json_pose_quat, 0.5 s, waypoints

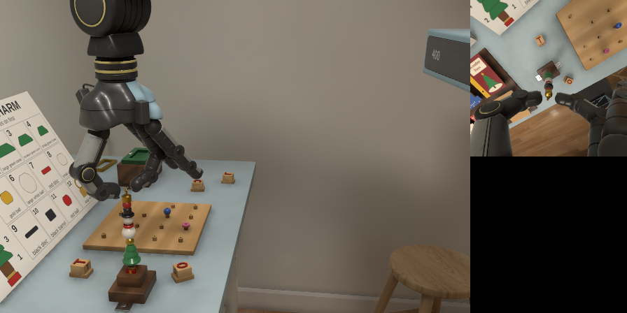R 681 102 979, 0 0 -100, -66 -75 0, 21, tips 0 -23 158, 30 123 158, 0 21 160, -30 120 161. Base. Camera 482 778 1261, 4 -95 -31, -100 -4 0
{"arm": {"position": [0.681, 0.102, 0.979], "rotation": [0.001, 0.937, -0.350, 0.001], "gripper": 0.021, "thumb": [0.000, -0.023, 0.158], "index": [0.030, 0.123, 0.158], "middle": [0.000, 0.021, 0.160], "ring": [-0.030, 0.120, 0.161]}, "base": [0.000, 0.000, 0.000]}

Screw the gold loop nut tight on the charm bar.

{"arm": {"position": [0.683, 0.102, 0.978], "rotation": [0.002, 0.984, 0.178, 0.002], "gripper": 0.020, "index": [0.030, 0.125, 0.156], "middle": [0.000, 0.021, 0.161], "ring": [-0.030, 0.126, 0.157]}}
